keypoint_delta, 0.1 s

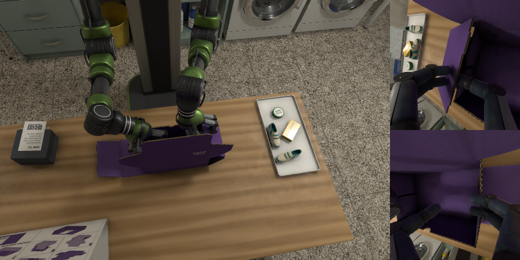R -96 930 358, 38 92 -14, -91 34 -22, 47, tips 0 -33 129, 12 31 130, -12 32 131. L 97 914 406, 58 80 -15, -80 53 -30, 3, tips 0 3 128, 12 -15 130, -12 -21 131. Base. Camera 1010, 5 91 42, 100 -6 0

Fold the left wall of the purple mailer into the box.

R498513500509494504501501503t500500499i500506503m500503502 L534476505440522483454530484t500502500i500497500m500497500 B500500500
